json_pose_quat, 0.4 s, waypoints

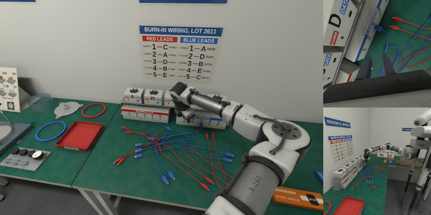R 835 -51 128, 29 -23 -93, -80 -58 -11, 30. Base. Head 7 39. Camera 255 11 658, 77 10 -63, 13 -99 0
{"arm": {"position": [0.835, -0.051, 0.128], "rotation": [0.037, 0.870, -0.454, 0.188], "gripper": 0.030}, "base": [0.000, 0.000, 0.000], "head": [0.126, 0.675]}

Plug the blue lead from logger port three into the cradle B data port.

{"arm": {"position": [0.852, 0.014, 0.116], "rotation": [0.025, 0.689, -0.709, 0.148]}, "base": [0.000, 0.000, 0.001]}
